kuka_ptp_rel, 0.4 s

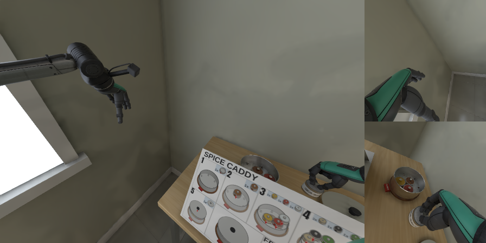R joints -3 127 -61 103 44 28 59, 292 -576 1008, 4 1 -100, 99 15 4, 5, tips 15 36 125, 24 55 125, 6 57 126, -10 41 60, -21 40 55. L joints 114 45 -98 97 77 -73 55, 554 150 1237, 0 0 -100, -100 0 0, 96, tips 15 12 123, 21 -106 124, 4 -106 125, -13 -107 122, -28 -104 102. Torso joints 380. Base. Camera 98 -14 1461, 84 -13 -53, -15 -99 0

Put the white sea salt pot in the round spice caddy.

R: PTP_REL {A1 -9.96, A2 1.50, A3 18.71, A4 1.09, A5 6.41, A6 -15.14, A7 10.18}
R: GRIP(0.0)
L: PTP_REL {A1 0.06, A2 -0.08, A3 0.02, A4 0.02, A5 0.01, A6 -0.09, A7 0.08}
